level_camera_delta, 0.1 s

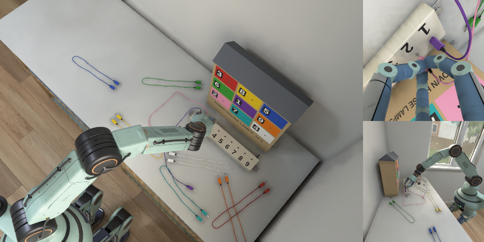R 113 1225 511, 25 77 58, 30 -63 71, 1, tips 0 -3 143, 10 3 145, -11 4 146. Base. Camera 1284, 1 92 38, 100 -1 0

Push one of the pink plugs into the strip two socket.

R500504500500500500503t500506497i477494486m524493485
